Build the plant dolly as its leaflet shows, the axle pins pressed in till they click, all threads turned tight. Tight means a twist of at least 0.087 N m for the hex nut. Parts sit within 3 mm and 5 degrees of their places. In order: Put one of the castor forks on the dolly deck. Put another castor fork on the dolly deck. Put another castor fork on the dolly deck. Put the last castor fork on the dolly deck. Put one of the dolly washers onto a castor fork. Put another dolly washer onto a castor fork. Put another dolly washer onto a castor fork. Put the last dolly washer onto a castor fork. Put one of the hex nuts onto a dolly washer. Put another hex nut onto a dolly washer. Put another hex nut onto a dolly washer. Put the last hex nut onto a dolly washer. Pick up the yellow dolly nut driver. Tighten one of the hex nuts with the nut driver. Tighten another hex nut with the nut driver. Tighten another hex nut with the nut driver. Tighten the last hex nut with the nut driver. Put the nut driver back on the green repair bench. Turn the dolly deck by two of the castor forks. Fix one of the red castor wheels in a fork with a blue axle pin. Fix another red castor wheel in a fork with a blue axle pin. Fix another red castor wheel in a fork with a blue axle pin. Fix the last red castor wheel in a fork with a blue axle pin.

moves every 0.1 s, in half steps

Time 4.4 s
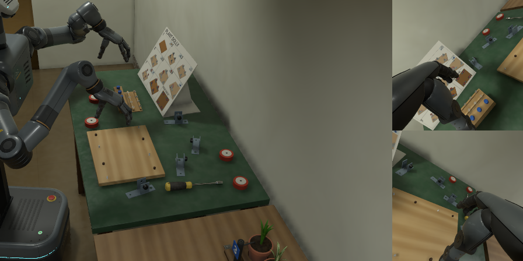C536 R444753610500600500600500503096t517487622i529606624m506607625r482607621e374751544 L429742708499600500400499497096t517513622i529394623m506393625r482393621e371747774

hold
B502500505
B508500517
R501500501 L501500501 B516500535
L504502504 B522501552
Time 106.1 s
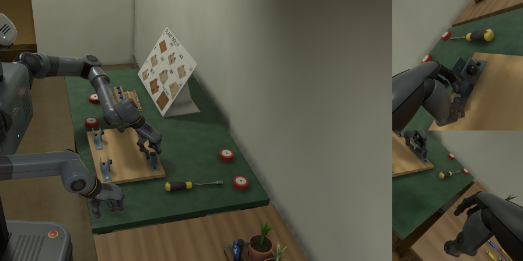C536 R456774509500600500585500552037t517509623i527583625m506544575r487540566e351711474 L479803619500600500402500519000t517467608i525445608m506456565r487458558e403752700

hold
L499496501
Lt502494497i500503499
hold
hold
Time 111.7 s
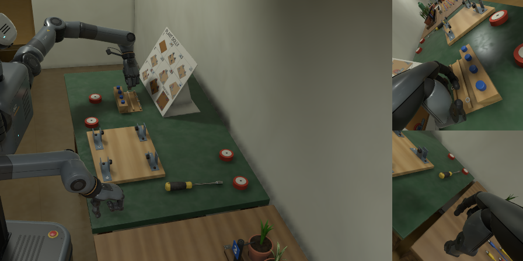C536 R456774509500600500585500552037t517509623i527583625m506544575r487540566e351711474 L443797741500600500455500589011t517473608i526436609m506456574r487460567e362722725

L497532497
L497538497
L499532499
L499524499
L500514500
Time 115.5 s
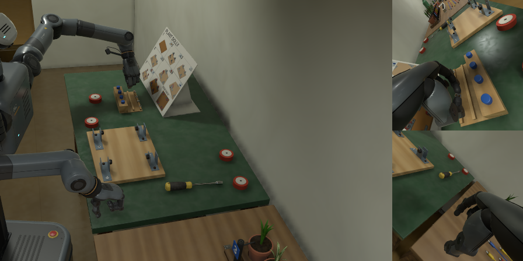C536 R456774509500600500585500552037t517509623i527583625m506544575r487540566e351711474 L444794734500600500449500586000t517467607i525445609m506456565r487458558e359719724

L522478420500470500500
L526476404500466500500
L530480397501464499500
L530490394500462497500
L529496393499460499500
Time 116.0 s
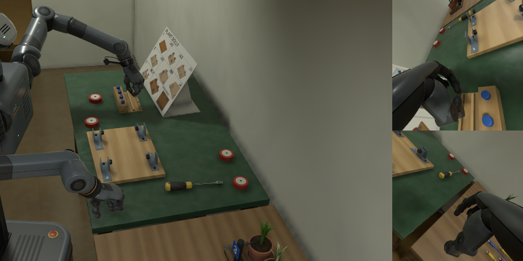C536 R456774509500600500585500552037t517509623i527583625m506544575r487540566e351711474 L451789708500600501424499564000t517467607i525445609m506456565r487458558e352710723

L529500396499462499500
L530504394499464499500
L529512396499464499500
L529522398499464499500
L528526405499466499500
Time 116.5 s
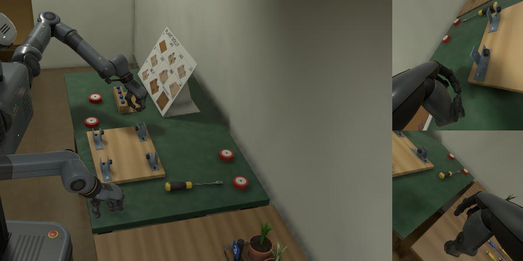C536 R456774509500600500585500552037t517509623i527583625m506544575r487540566e351711474 L458791683499600501408499539000t517467607i525445609m506456565r487458558e356716724

L525528417499468499500e547568507
L520524435499474499500e544558502
L514514455500482497500
L507508476500490497500
hold
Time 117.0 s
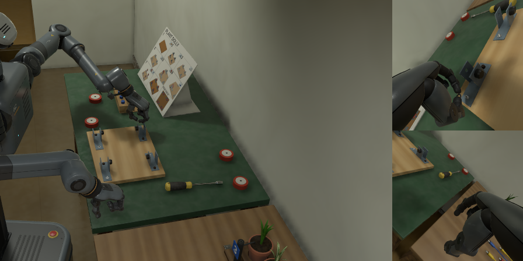C536 R456774509500600500585500552037t517509623i527583625m506544575r487540566e351710474 L463796667500600500402500519000t517467607i525445609m506456565r487458558e366730725

L500502500500498500500
hold
hold
L503508497
L504518493
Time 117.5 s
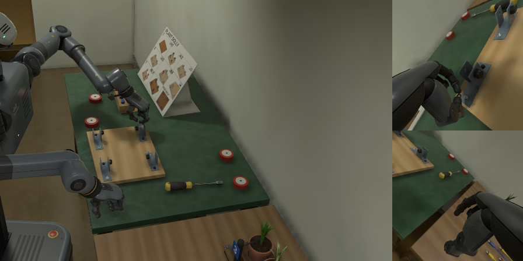C536 R456774509500600500585500552037t517509623i527583625m506544575r487540566e351710474 L463798666500600500402500518000t517467607i525445609m506456565r487458558e367731724

L504522493
L503518494
L501510499
hold
hold
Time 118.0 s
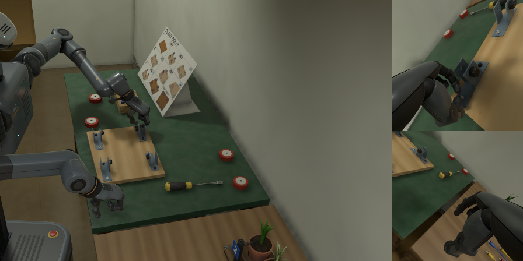C536 R456774509500600500585500552037t517509623i527583625m506544575r487540566e351710474 L463801666500600500402500518000t517467607i525445609m506456565r487458558e368734724

hold
L499500499
hold
L500502497
L500504497
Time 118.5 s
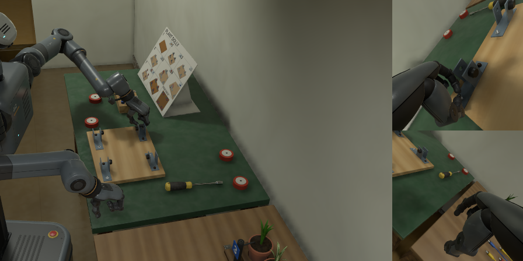C536 R456774509500600500585500552037t517509623i527583625m506544575r487540566e351710474 L463801665500600500402500518000t517467607i525445609m506456565r487458558e368735724

L500504500
L499506501
L499506501
L500506500t501496499i500504497
hold
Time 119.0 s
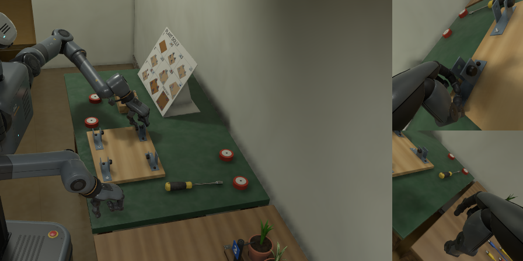C536 R456774509500600500585500552037t517509623i527583625m506544575r487540566e351710474 L463803665500600500402500518000t517467607i525445609m506456565r487458558e368736724

L500502500
hold
hold
Lt501497499i500503499
Lt500499500i500501500
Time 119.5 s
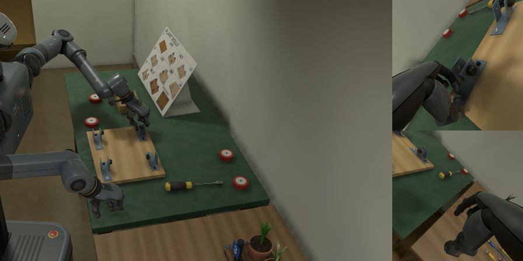C536 R456774509500600500585500552037t517509623i527583625m506544575r487540566e351710474 L463803665500600500402500518000t517467608i525445608m506456565r487458558e368736724

Lt500501500i500499500
Lt500502500
Lt500503500i500497500
Lt500506500i501492501m500501504r500501503
Lt500504500i501492501m500500506r500501505
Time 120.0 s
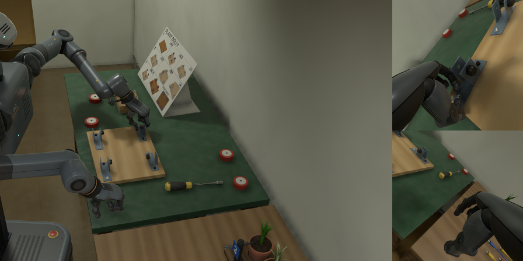C536 R456774509500600500585500552037t517509623i527583625m506544575r487540566e351710474 L463803665500600500402500518005t517470608i525442609m506456566r487458559e368736724

Lm500500506r500501506
Li500497500m500500505r500501505
Lm500500504
L500498500r500500502
L500484500
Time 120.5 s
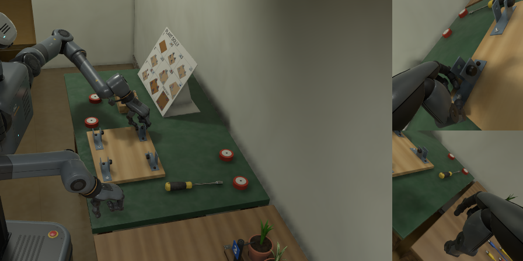C536 R456774509500600500585500552037t517509623i527583625m506544575r487540566e351710474 L463803665500600500402500518010t517472608i526435609m506456574r487460566e368736724

L500466500
L500446500
L500436500
L500446500
L499462499
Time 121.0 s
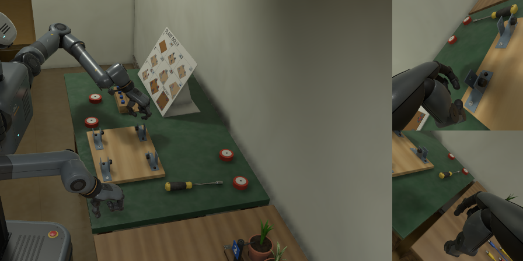C536 R456774509500600500585500552037t517509623i527583625m506544575r487540566e351710474 L463789665500600500402500518011t517473608i526435609m506456575r487460566e367729724

L500480500
hold
hold
hold
L498506521500512500500t501498499i500502499
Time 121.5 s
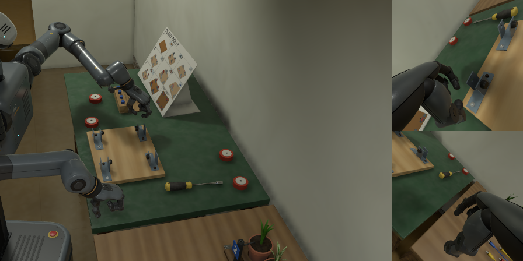C536 R456774509500600500585500552037t517509623i527583625m506544575r487540566e351710474 L463788665500600500402500520010t517473608i526435609m506456575r487460566e367728724

L497512545500526500500t501495498i500504498m500500497r500500498
L497514571501538501500t500498499i500501499m500500501r500500501
L495518586501546501500t500500501i500499501m500500501r500500501
L496518593500550500500
L497518590500550500500t500501500
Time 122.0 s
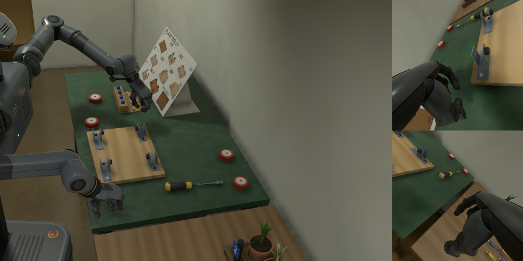C536 R456774509500600500585500552037t517509623i527583625m506544575r487540566e351710474 L463792684500600500414500551008t518470608i525437609m506456575r487460567e360720724

L495520589501552501500t500501500
L495522592501554501500
L495520595499556501500
L494516576499546501500
L495512552500532500500
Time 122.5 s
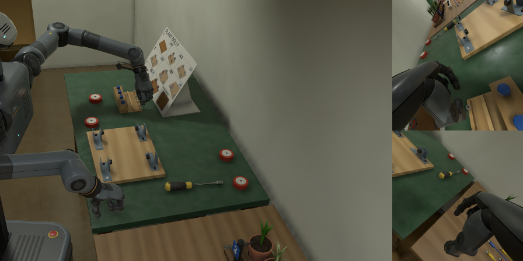C536 R456774509500600500585500552037t517509623i527583625m506544575r487540566e351710474 L461797709500600499449501586009t517471608i525436609m506456575r487460567e366728724

L498506527503518500500
L499502507
hold
hold
L497516500
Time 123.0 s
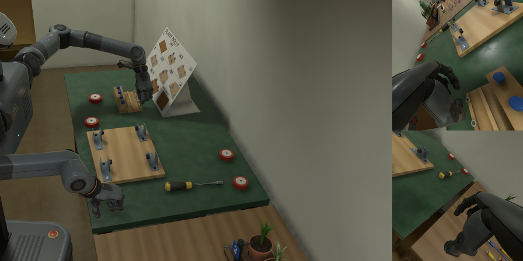C536 R456774509500600500585500552037t517509623i527583625m506544575r487540566e351710474 L461798711500600500454500589009t517471608i525436609m506456575r487460567e367730724

L496530499
L494536497e503508500
L496534499e506504500
L497524500
L500514500
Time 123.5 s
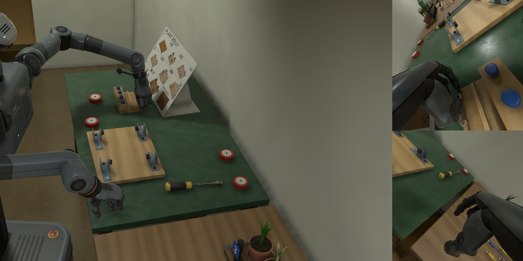C536 R456774509500600500585500552037t517509623i527583625m506544575r487540566e351711474 L460806711500600500454500589009t517471608i525436609m506456575r487460567e368732724

hold
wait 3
Lt500498500i500503500
L500502500t500495500i500505500
hold
Li500505500
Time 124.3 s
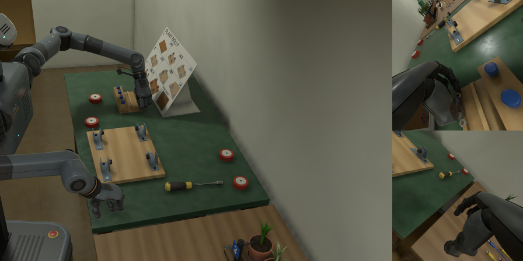C536 R456774509500600500585500552037t517509623i527583625m506544575r487540566e351711474 L460806710500600500454500589002t518467608i525441609m506456575r487460567e368732724

Lt500498500i500505500
Li500505500
L500504500t499500500i500502500
Lt500500499i500501499r500500499
L500502500t500498498i500502498m500500497r500500497
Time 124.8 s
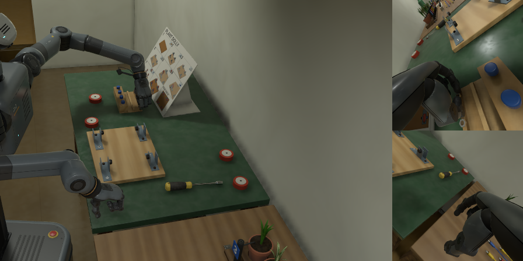C536 R456774509500600500585500552037t517509623i527583625m506544575r487540566e351711474 L460806710500600500454500589000t517466607i525445608m506456575r487460566e368732724

hold
Lt501496499i500503499m500500497r500500497
Lm500500497r500500497
Lm500500497r500500497
L500500500m500500497r500500497
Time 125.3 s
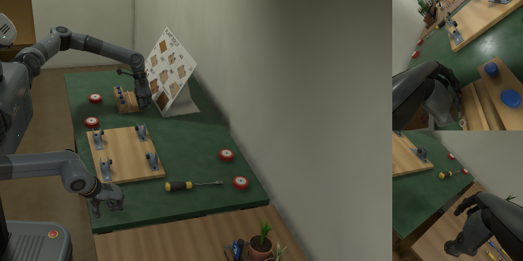C536 R456774509500600500585500552037t517509623i527583625m506544575r487540566e351711474 L460806710500600500454500589000t517466607i525445609m506456569r487460561e368732724

L500494500m500500497r500499498
L500484500
L500472500i500504498m500500498r500499499
L500462500
L500456500t501496499i500505498m500499498r500499498
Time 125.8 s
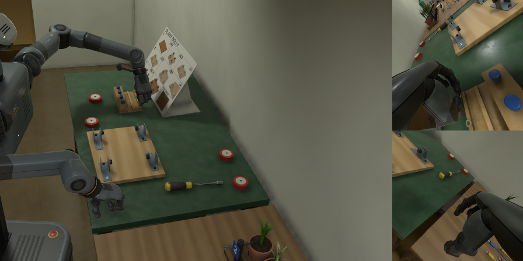C536 R456774509500600500585500552037t517509623i527583625m506544575r487540566e351711474 L460800711500600500454500589000t518466607i525445609m506456566r487458559e367730724

L500458500
L500474500
hold
hold
Lm500500499r500499499
L500498497
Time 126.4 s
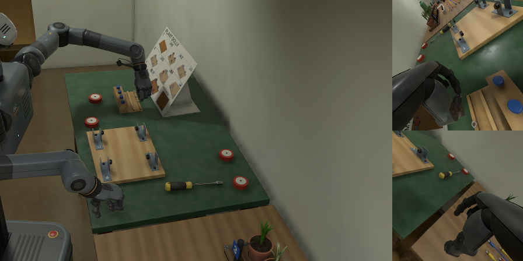C536 R456774509500600500585500552037t517509623i527583625m506544575r487540566e351711474 L460795711500600500454500589000t518466608i525445609m506455565r486457557e366728724

L499484490
L499466479
L499446462500502500500
L498432446499506501500
L493432428499516501500
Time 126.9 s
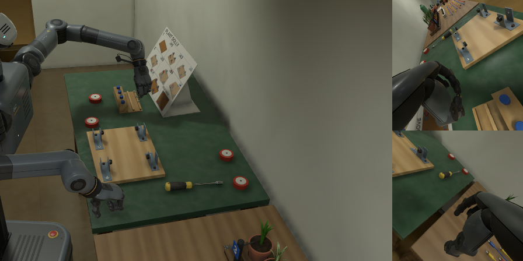C536 R456774509500600500585500552037t517509623i527583625m506544575r487540566e351711474 L460784703500600500456500590000t518466608i525445609m506455564r486457557e365724724

L489442412500528500500
L482462402500538500500
L478480395500548500500e531510495
L474494394499552501500e540514492
L471498394499554501500e548524489
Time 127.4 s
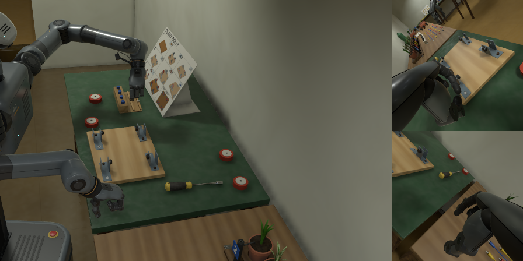C536 R456774509500600500585500552037t517509623i527583625m506544575r487540566e351710474 L455775679500600501487500599000t518466608i525445609m506455564r486457557e371724723

L465500397499556501500e547530488
L461500398500556500500e547528485
L455502398500554500500e551522481
L451504399499552501500e551526481
L450512403499548501500e548528478
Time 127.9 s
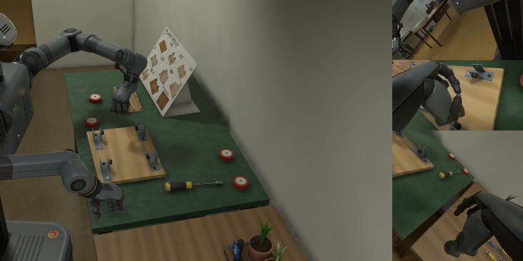C536 R456774509500600500585500552037t517509623i527583625m506544575r487540566e351711474 L445775651500600501537499593000t518466608i525445609m506455564r486457557e384731718

L448524408500542500500
L450542415500532500500
L452556423499522501500
L458566437499512501500
L465566453
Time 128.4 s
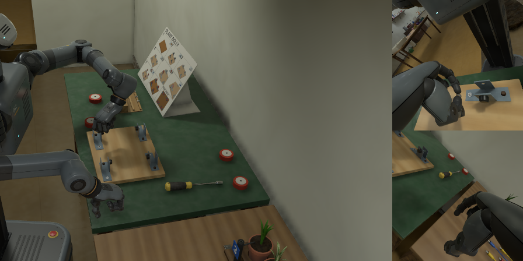C536 R456774509500600500585500552037t517509623i527583625m506544575r487540566e351711474 L431786628500600500564500577000t518466608i525445609m506455564r486457557e394741712

L475552469499502499500
L483534480
L492516491
L497504497
L500500500
